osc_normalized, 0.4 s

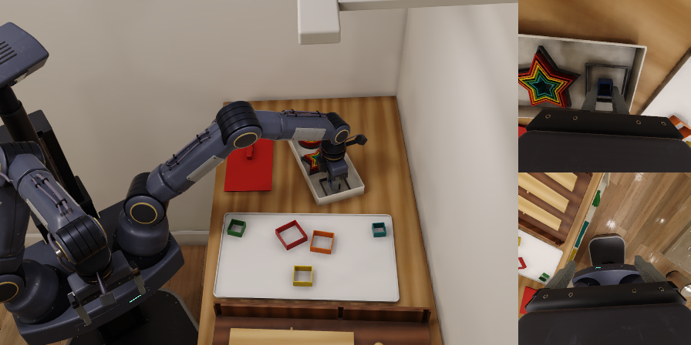R 377 7 311, 0 0 -100, 0 -100 0, 110. L 187 714 29, 0 0 -100, 96 -28 0, 25. Base. Camera 1091 2 1358, -60 31 -74, 53 84 -8

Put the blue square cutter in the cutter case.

[0.000, 0.000, 0.000, 0.000, 0.000, 0.000, -1.00, 0.001, 0.000, 0.003, 0.000, 0.000, 0.000, 0.27, 0.000, 0.000, 0.000]
